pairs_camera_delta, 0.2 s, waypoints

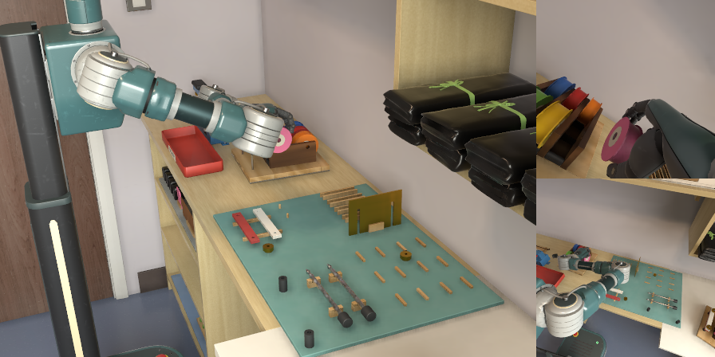R 22 -117 1884, 46 75 47, 84 -54 2, 71, tips 15 4 124, 24 89 125, 6 90 125, -10 43 56, -22 41 51. Base. Camera 833, -4 -90 -43

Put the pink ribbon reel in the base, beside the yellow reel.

position x=-6 y=-25 z=+42 rotation rx=+0.7 ry=+0.5 rz=-1.2 grip=-15 thumb thumb_x=+0 thumb_y=+11 thumb_z=+0 index index_x=+0 index_y=-7 index_z=+0 middle middle_x=+0 middle_y=-5 middle_z=-1 ring ring_x=+0 ring_y=+0 ring_z=+0 little little_x=+0 little_y=+0 little_z=+0 | base forward=+0 left=+0 turn_left=+0.0
